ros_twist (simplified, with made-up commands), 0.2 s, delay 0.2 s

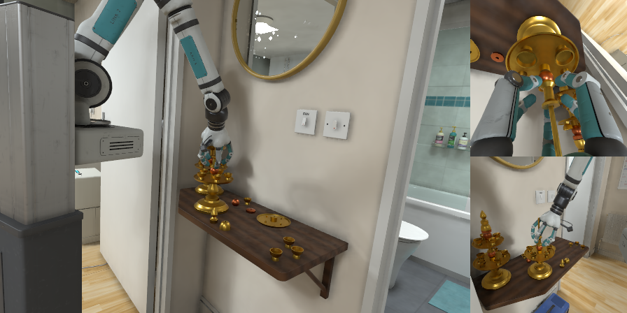R 485 -145 196, 42 22 -88, 60 66 45, 47, tips 0 -32 147, 30 -10 147, 18 25 147, -19 26 147, -30 -10 147. Base. Camera -397 -694 384, 87 46 -16, 48 -87 9

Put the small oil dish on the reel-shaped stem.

twist: {linear: {x: -0.027, y: -0.034, z: 0.093}, angular: {x: 0.00, y: 0.00, z: 0.00}}
gripper: {position: 0.047}
thumb: {thumb_x: 0.000, thumb_y: 0.000, thumb_z: 0.000}
index: {index_x: 0.000, index_y: 0.000, index_z: 0.000}
middle: {middle_x: 0.000, middle_y: 0.000, middle_z: 0.000}
ring: {ring_x: 0.000, ring_y: 0.000, ring_z: 0.000}
little: {little_x: 0.000, little_y: 0.000, little_z: 0.000}
cmd_vel: {linear: {x: 0.000, y: 0.000}, angular: {z: 0.00}}
